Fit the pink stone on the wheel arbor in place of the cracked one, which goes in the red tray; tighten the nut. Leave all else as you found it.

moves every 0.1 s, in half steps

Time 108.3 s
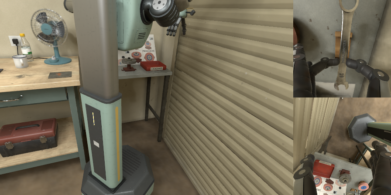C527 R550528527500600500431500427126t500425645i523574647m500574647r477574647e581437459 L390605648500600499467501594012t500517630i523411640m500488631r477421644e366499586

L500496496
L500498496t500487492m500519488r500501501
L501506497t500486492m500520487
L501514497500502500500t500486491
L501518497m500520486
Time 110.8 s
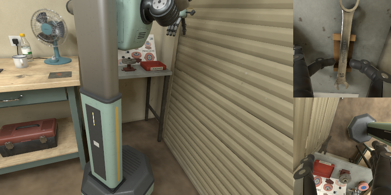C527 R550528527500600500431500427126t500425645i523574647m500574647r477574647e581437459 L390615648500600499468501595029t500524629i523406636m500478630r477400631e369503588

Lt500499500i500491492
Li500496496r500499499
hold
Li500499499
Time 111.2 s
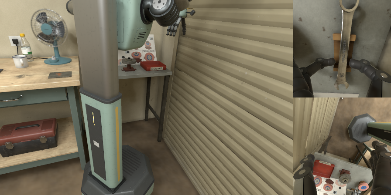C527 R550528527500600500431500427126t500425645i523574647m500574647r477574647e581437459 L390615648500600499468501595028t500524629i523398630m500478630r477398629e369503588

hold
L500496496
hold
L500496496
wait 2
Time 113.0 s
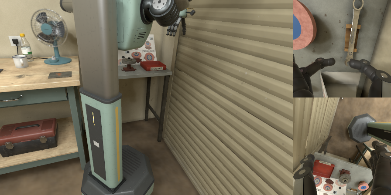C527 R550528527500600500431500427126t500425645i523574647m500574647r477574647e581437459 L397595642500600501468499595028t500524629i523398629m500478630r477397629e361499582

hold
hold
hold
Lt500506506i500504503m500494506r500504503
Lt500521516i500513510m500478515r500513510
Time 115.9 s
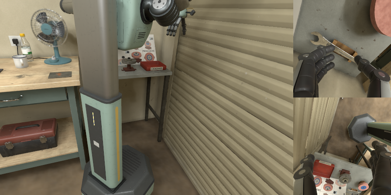C527 R550528527500600500431500427126t500425645i523574647m500574647r477574647e581437460 L391600645499600503440502420044t500536645i523475647m500475647r477476647e361501582

L494502500504418499500t500488500
L492504501502424499500t500497499i500503499m500503499r500503499
L494502500501432497500t500491497i500506498m500505498r500505498
L496502500503442497500t500497500i500501500m500499500r500499500
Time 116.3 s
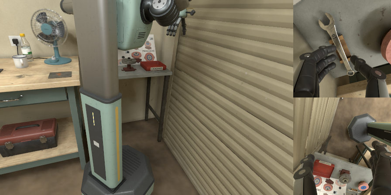C527 R550528527500600500431500427126t500425645i523574647m500574647r477574647e581437459 L390601646499600503493503400030t500527645i523480646m500480646r477480646e361501582

L494502500504450499500t500497499i500501500m500501500r500500501
L494500500502458499500t500493499i500502500m500502500r500502500
L496500500502468499500t500501500i500498500m500499500r500499500e505496507
L497500499502478499500t500500501
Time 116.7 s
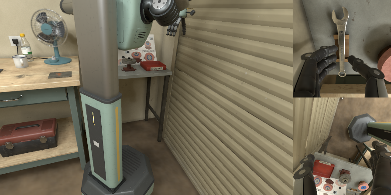C527 R550528527500600500431500427126t500425645i523574647m500574647r477574647e581436460 L388602647499600504526504403024t500522644i523481646m500481646r477481646e361501582

L497500499500486500500t500502501
hold
L501496497500498500500
hold
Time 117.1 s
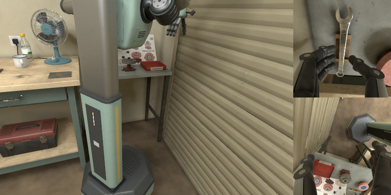C527 R550528527500600500431500427126t500425645i523574647m500574647r477574647e581436460 L388602647499600504532504405028t500524645i523478646m500479646r477479646e361501582

hold
L500514500
L501532502503502501500
L503538501
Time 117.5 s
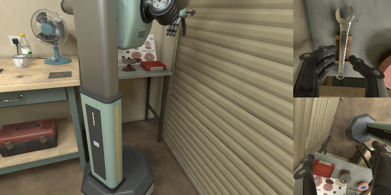C527 R550528527500600500431500427126t500425645i523574647m500574647r477574647e581436460 L388606647498600504532505405028t500524645i523478646m500479646r477478646e362502583

L500534500
L499528498
L500520496
L501510497
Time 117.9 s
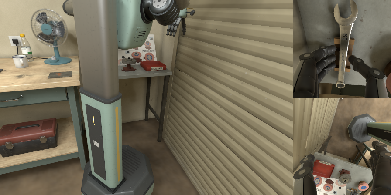C527 R550528527500600500431500427126t500425645i523574647m500574647r477574647e581436460 L388612648498600505531505405028t500524645i523478646m500479646r477478646e364504585

hold
hold
Lt500499500i500501500m500501500r500501500
Lt500496500i500504500m500504500r500505500
hold
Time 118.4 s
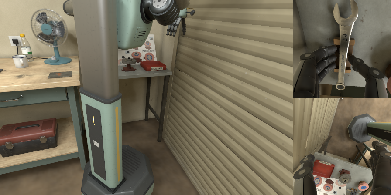C527 R550528527500600500431500427126t500425645i523574647m500574647r477574647e581436460 L388613648498600505531505405024t500522645i523480646m500481646r477481646e365504585

Lt500496500i500504500m500504500r500505500
Lt500496500i500504500m500504500r500505500
Lt500496500i500504500m500504500r500504500
Lt500501500i500504500m500504500
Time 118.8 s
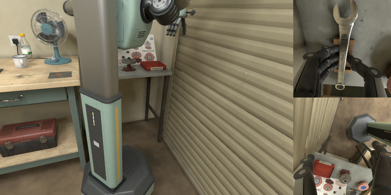C527 R550528527500600500431500427126t500425645i523574647m500574647r477574647e581436460 L388613648498600505531505405017t500519645i523485646m500485646r477485647e364504585

Lt500492497i500503499m500503499r500503499
Lt500483493i500506497m500506497r500508497
Lt500478490i500509496m500509496r500511496
Lr500511495
Li500511496m500511496r500512495
hold
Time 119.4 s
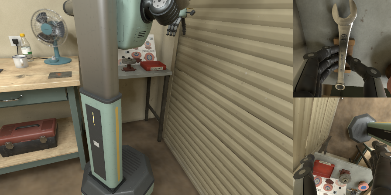C527 R550528527500600500431500427126t500425645i523574647m500574647r477574647e581436460 L388613648498600505531505405013t500516644i523485646m500486646r477486646e365504585

hold
L500474496
L503454492500502500500
L517452478500514500500
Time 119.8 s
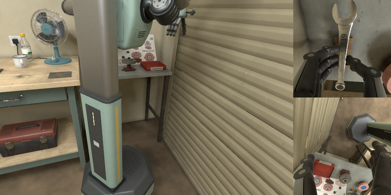C527 R550528527500600500431500427126t500425645i523574647m500574647r477574647e581436460 L389607647498600505530505405013t500516644i523485646m500486646r477486646e363503583

L535458458498528501500
L549460444498544501500
L559458437498556501500
L563462438497562503500
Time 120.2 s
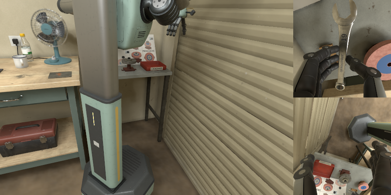C527 R550528527500600500431500427126t500425645i523574647m500574647r477574647e581436460 L400599635499600505494505400013t500516644i523485646m500486646r477486646e358500579

L566466443496564501500
L563468449496566501500
L560470452496566501500
L559474455496566501500
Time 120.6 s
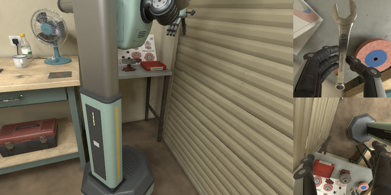C527 R550528527500600500431500427126t500425645i523574647m500574647r477574647e581436460 L413593624499600503447502415013t500516644i523485646m500486646r477486646e359500579

L558476457496566501500
L559478459496566501500
L558478462496566500500e526494528
L559478463496568500500e529492529
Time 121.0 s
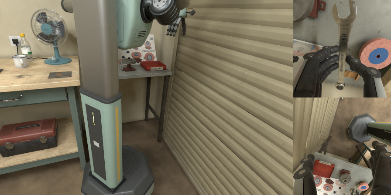C527 R550528527500600500431500427126t500425645i523574647m500574647r477574647e581436460 L424589617499600502416500446013t500516644i523485646m500486646r477486646e363499583

L557480466496566501500e535494529
L555482465496566501500e536492531
L557482466496566500500e540478529
L557482466497564499500e542466530
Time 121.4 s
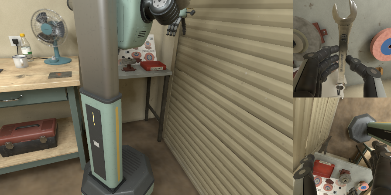C527 R550528527500600500431500427126t500425645i523574647m500574647r477574647e581436460 L438585609499600500400499501013t500516644i523485646m500486646r477486646e370497590

L558482468497566499500e551462531
L558484468496566500500e556460531
L559484470496566500500e559458530
L559484470497566499500e561462527
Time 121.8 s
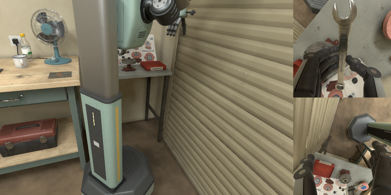C527 R551528527500600500431500427126t500425645i523574647m500574647r477574647e581436460 L450583603499600499410500544013t500516644i523485646m500486646r477486646e382488596

L559486470497566499500e566474525
L562488471497566499500e564480524
L566488471497566497500e571486521
L567488473497564497500e574484518
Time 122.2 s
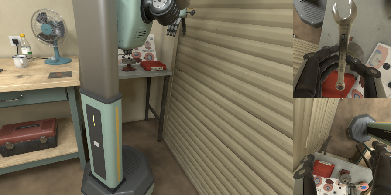C527 R551528527500600500431500427126t500425645i523574647m500574647r477574647e581436460 L465580596499600497448502585013t500516644i523485646m500486646r477486646e396483601

L569490472497566499500
L576492474497566499500
L581496476497566497500
L581500481497562497500
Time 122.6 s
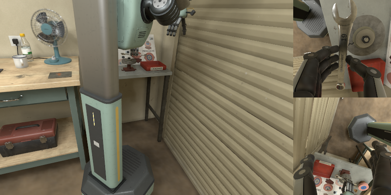C527 R551528527500600500431500427126t500425645i523574647m500574647r477574647e581436460 L482579591498600496496504600013t500516644i523485646m500486646r477486646e414480604

L578506486499558496500e591494500
L572514497499552496500
L560522510499542498500
L543530521499534498500
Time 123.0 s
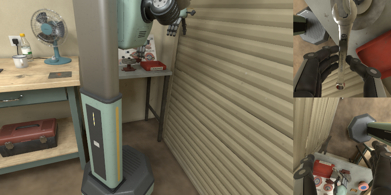C527 R551528527500600500431500427126t500425645i523574647m500574647r477574647e581436460 L497584592498600495532505594013t500516644i523485646m500486646r477486646e431480604

L521530526499526498500
L503528518499514498500
L490522508e497524503
L489512500500502500500
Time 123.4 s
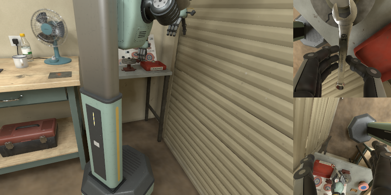C527 R551528527500600500431500427126t500425645i523574647m500574647r477574647e581436460 L498590595498600495541506591013t500516644i523485646m500486646r477486646e434484605

hold
L499496498502500499500t500481492
hold
hold
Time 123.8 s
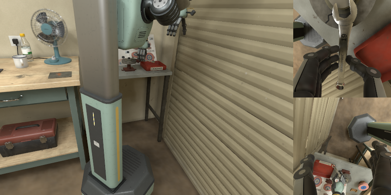C527 R551528527500600500431500427126t500425645i523574647m500574647r477574647e581436460 L498590595498600495541505591013t500516644i523485646m500486646r477487646e434485605

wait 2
L497498499
L496498500t500482492m500510496
hold
Li500510496
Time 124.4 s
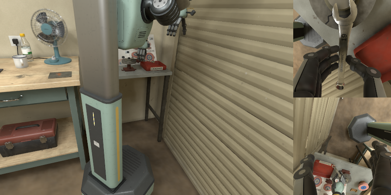C527 R551528527500600500431500427126t500425645i523574647m500574647r477574647e581436460 L497590595498600495541505591013t500516644i523485646m500486646r477487646e433485605

hold
Lt500483493
L497500499
L496502500
L493502499
L491500499502500499500
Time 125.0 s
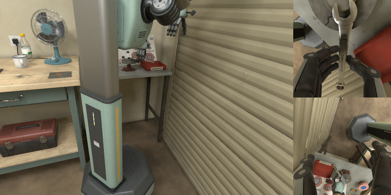C527 R551528527500600500431500427126t500425645i523574647m500574647r477574647e581436460 L497591596498600495541505591013t500517644i523486646m500486646r477487646e433485605

L491500499
L493498499
L496498500
hold
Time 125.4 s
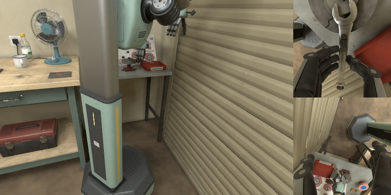C527 R551528527500600500431500427126t500425645i523574647m500574647r477574647e581436460 L496591596498600496541504591013t500517644i523486646m500486646r477487646e431485605

L497496499
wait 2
L497498499
L496498500
L493498499
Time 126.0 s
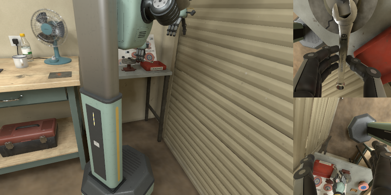C527 R551528527500600500431500427126t500425645i523574647m500574647r477574647e581436460 L495591596498600496541504591013t500517644i523486646m500486646r477487646e431485605

L491498499m500509497r500510496
L491498499
L493498499
L493498499
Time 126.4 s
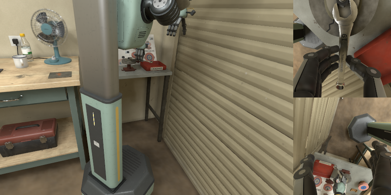C527 R551528527500600500431500427126t500425645i523574647m500574647r477574647e581436460 L494591596498600496541504591013t500517644i523486646m500486646r477487646e430485605

L491498499
L491496499
L491496499
L491498499
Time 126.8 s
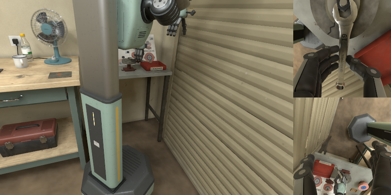C527 R551528527500600500431500427126t500425645i523574647m500574647r477574647e581436460 L492591596498600496541504591013t500517644i523486646m500486646r477487646e428485606

L493498499
L493498499
L492498501
L492498501
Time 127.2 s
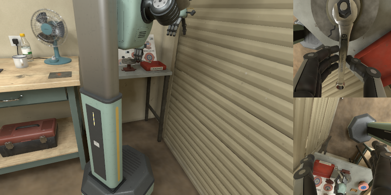C527 R551528527500600500431500427126t500425645i523574647m500574647r477574647e581436460 L491591597498600496541504591013t500517644i523486646m500486646r477487646e427485606

L491496499
hold
hold
L497498499
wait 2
